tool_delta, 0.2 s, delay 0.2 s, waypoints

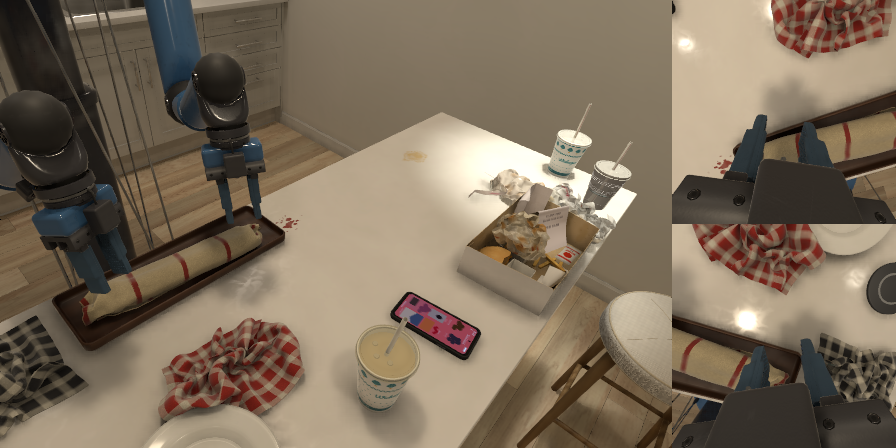R -284 476 439, 23 96 -17, -25 -11 -96, 36. L -119 473 602, 16 96 -23, -95 9 -28, 37. Base. Camera 1560, 6 63 78, 100 -9 0

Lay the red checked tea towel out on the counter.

R502498500500500500500 L500497500500500500500 B500469499
